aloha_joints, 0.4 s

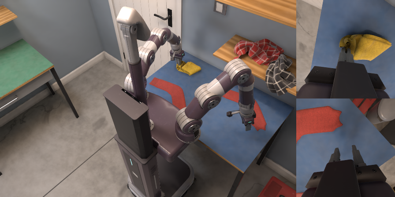R joints 26 33 6 126 -36 5 48, 383 -357 843, 16 -13 -98, -62 -78 0, 40. L joints 15 51 18 66 7 37 -9, 574 310 808, 14 -4 -99, 20 -98 7, 4. Torso joints 657. Base. Camera -498 -601 2066, 41 51 -76, 71 -70 -9
[0.264, 0.897, 0.322, 1.157, 0.125, 0.641, -0.154, 0.05, 0.453, 0.575, 0.110, 2.192, -0.628, 0.079, 0.841, 0.43, 0.657, 0.000, 0.000, 0.000]

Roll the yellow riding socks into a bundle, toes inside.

[0.185, 0.831, 0.335, 1.209, 0.027, 0.604, -0.007, 0.00, 0.453, 0.575, 0.110, 2.191, -0.628, 0.079, 0.841, 0.43, 0.657, 0.000, 0.000, 0.000]
